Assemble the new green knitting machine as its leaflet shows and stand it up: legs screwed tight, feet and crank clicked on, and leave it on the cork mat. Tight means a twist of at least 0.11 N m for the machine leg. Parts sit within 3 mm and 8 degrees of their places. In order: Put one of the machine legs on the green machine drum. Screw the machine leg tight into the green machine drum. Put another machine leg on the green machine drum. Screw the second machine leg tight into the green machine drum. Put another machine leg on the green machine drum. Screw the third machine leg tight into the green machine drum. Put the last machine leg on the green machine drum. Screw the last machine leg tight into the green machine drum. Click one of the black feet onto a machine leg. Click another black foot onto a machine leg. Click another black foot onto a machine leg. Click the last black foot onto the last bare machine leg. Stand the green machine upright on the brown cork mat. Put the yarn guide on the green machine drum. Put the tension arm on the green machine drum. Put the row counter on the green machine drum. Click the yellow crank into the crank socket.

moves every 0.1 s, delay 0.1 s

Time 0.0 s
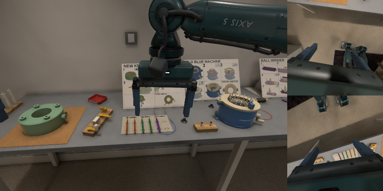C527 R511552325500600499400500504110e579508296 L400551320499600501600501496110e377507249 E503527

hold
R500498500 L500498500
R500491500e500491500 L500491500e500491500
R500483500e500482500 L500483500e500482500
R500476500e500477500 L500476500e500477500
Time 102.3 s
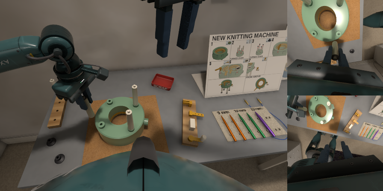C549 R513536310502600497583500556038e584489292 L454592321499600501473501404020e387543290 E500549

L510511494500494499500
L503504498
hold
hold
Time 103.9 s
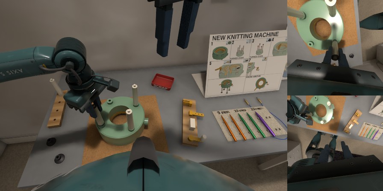C549 R513536310502600497583500556038e584489292 L460597317501600500452500412020e389546292 E500549

L500501500498559500500e501497502
L500501500498559500500
L500501501498560500500
L500501501498559500500
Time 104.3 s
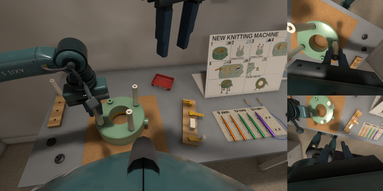C549 R513536310502600497583500556038e584489292 L460598317500600499402500480020e390545293 E500549

L499501500498559500500
L500501500498559500500e501496502
L500501500499560500500
L500501500499559500500
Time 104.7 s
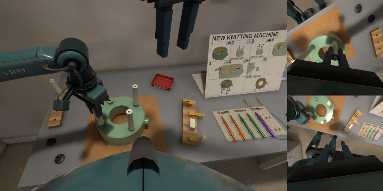C549 R513536310502600497583500556038e584489292 L460598317499600499421499561020e390544293 E500549

L500501500499559500500
L500501500498559499500
L501501500498559499500e499495500
L501501500498560499500
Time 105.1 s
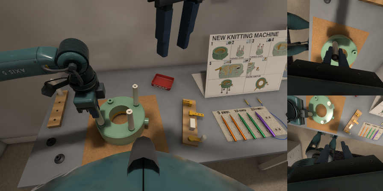C549 R513536310502600497583500556038e584489292 L460598318498600501495499600020e390544293 E500549

L501501499498560499500
L501501499498559499500
L500501499498559500500
L500501499498559500500
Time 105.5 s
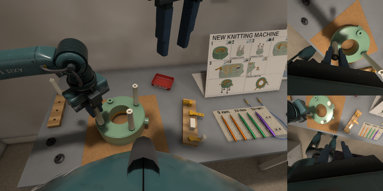C549 R513536310502600497583500556038e584489292 L460598318499600503573499568020e389542293 E500549

L500501499498559500500
L500501499498559500500e500496500
L500501498498559500500
L500501498498559500500
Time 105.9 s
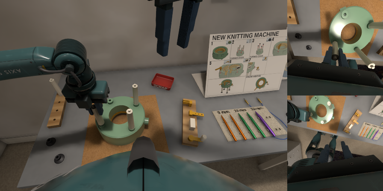C549 R513536310502600497583500556038e584489292 L460598318501600503599499489020e389542292 E500549

L499501498498559500500
L499501499498556500500
L499501499498535501500
hold
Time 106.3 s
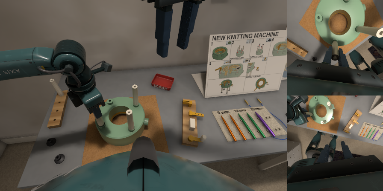C549 R513536310502600497583500556038e584489292 L460598317502600502557500418020e388542292 E500549

hold
hold
L499501500499500500510
hold
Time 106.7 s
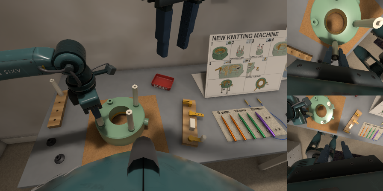C549 R513536310502600497583500556038e584489292 L460598317502600501547500412020e388542292 E500549

hold
hold
L501499500500487501500
L501498501500465501500e502498502
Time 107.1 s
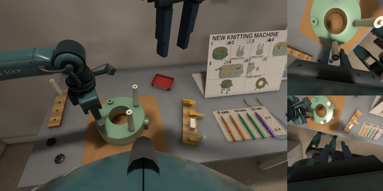C549 R513536310502600497583500556038e584489292 L460599317502600501547500412030e388542292 E500549

L500498501500450501500
L500499501501444500500
L500500500501443500500e500500500
L499500500500442501500
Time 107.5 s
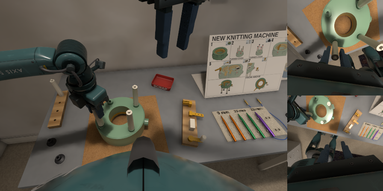C549 R513537310502600497583500556038e584490292 L460598318501600502590500456030e389542292 E500549

L499500500500443501500
L500500500501442501500
L500500499501443500500
L500500500501444500500e502500501
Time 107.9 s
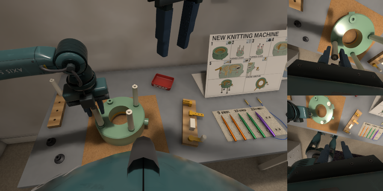C549 R513536310502600497583500556038e584489292 L460598318499600502592500539030e389542293 E500549

L499500500500443501500
L500500500500443501500
L500501499501442500500
L500500500501444500500e500500500
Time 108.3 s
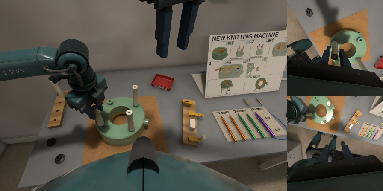C549 R513537310502600497583500556038e584489292 L460598318498600501534500594030e390543293 E500549

L500500500500443501500
L500500500500442501500
L500500499501442501500
L500500499501443501500
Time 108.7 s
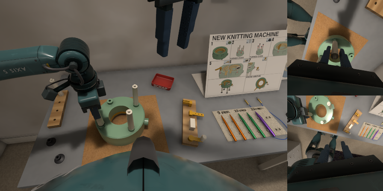C549 R513536310502600497583500556038e584489292 L460598317498600499454500589030e390544293 E500549

L500500500501443501500e500499500
L500500500501443501500
L500500500501443501500
L500500500500443500500
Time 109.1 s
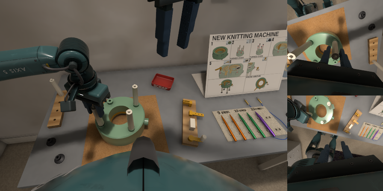C549 R513536310502600497583500556038e584489292 L460598317499600499403499525030e390544293 E500549

L500500500500443500500
L500500500500444501500
L501500500501443501500e500498500
L501500500501443501500
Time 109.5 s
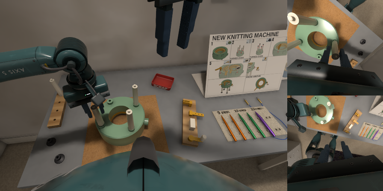C549 R513536310502600497583500556038e584489292 L460598317501600498416499445030e389546292 E500549

L500500500501444501500
L500500500500443501500
L500500500500455500500
L500500501500477500500
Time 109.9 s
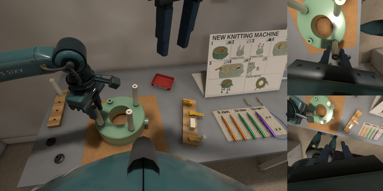C549 R513536310502600497583500556038e584489292 L460598317501600499484500401030e389545292 E500549

hold
hold
L500500499500500500500
hold
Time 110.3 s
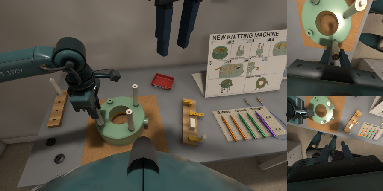C549 R513536310502600497583500556038e584489292 L460598318502600499504499400030e389546292 E500549

L500500500
L500500500500500500482
hold
L500500500
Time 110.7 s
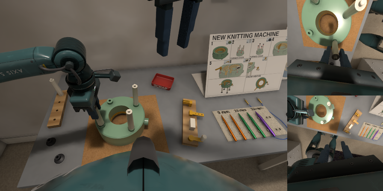C549 R513536310502600497583500556038e584489292 L460598317502600500505499400024e389546292 E500549

hold
hold
hold
L500500500500513500500
L500501500499535500500
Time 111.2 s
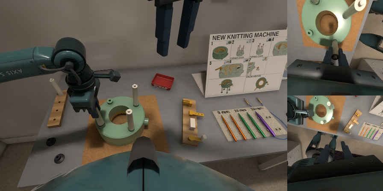C549 R513536310502600497583500556038e584489292 L460598317502600500503500400020e389546292 E500549

L500501500499550500500
L500501500499556499500e501497501
L500501500498557499500
L500501500498556499500
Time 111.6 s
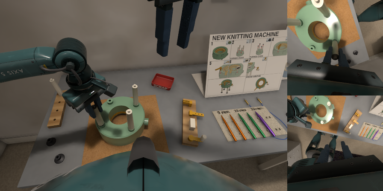C549 R513536310502600497583500556038e584489292 L460598317501600500436500423020e389546292 E500549

L500501500498556500500
L500501500498556500500
L500501500498558500500e501497502
L500501500499557500500
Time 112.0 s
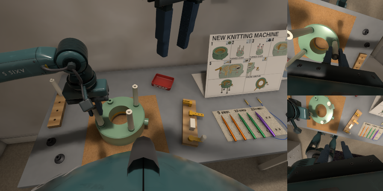C549 R513536310502600497583500556038e584489292 L460598317500600499400500495020e390545293 E500549

L500501500499557500500
L500501500499557500500
L500501500499557500500e500496501
L501501501499556500500
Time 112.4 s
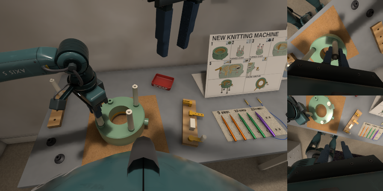C549 R513536310502600497583500556038e584489292 L460598317499600500429499571020e390544293 E500549

L501501500498557500500
L501501500499557500500
L500501500499556499500
L500501500498556499500
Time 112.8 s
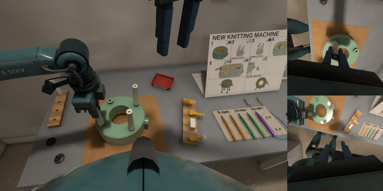C549 R513536310502600497583500556038e584489292 L460598317498600502504499600020e390543293 E500549

L500501500498557500500e500497500
L500501500498557500500
L500501500498556500500
L500501500498557500500
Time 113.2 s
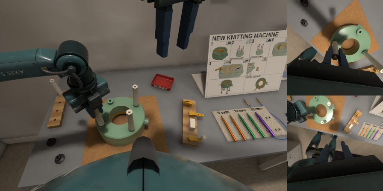C549 R513536310502600497583500556038e584489292 L460599318499600503577499564020e389543293 E500549

L500501500498557500500
L500501500498557500500e499495500
L500501500498556500500
L500501499498557500500
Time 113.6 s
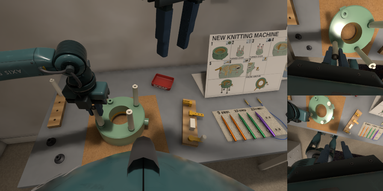C549 R513536310502600497583500556038e584489292 L460598318501600503599499486020e389542292 E500549

L500501499498557500500
L500501499498557500500
L500501499499544500500
L500500500499522500500
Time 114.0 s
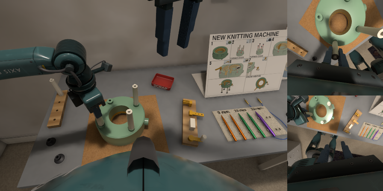C549 R513536310502600497583500556038e584489292 L460598318502600502558500419020e389541292 E500549

hold
hold
L500500500499500500510
hold
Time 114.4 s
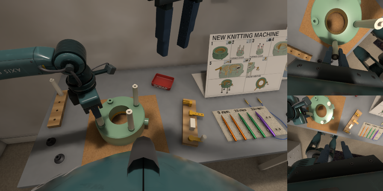C549 R513536310502600497583500556038e584489292 L460598318502600501549500413020e389541292 E500549

hold
hold
L500500500500496500500
L500500500500477500500
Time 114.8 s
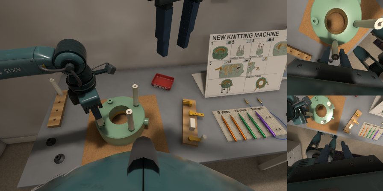C549 R513536310502600497583500556038e584489292 L460598318502600501549500413030e389541292 E500549

L500500500500456501500e501498501
L500500500500446501500
L500500501501444501500
L499501500501443500500
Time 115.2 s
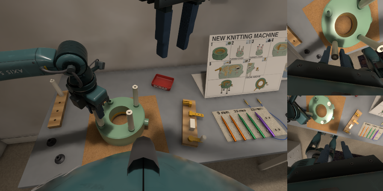C549 R513537310502600497583500556038e584489292 L460599318501600501591500458030e389542293 E500549

L499500500501443500500
L499500500500443501500e500498501
L500500500500443501500
L501500500501444501500
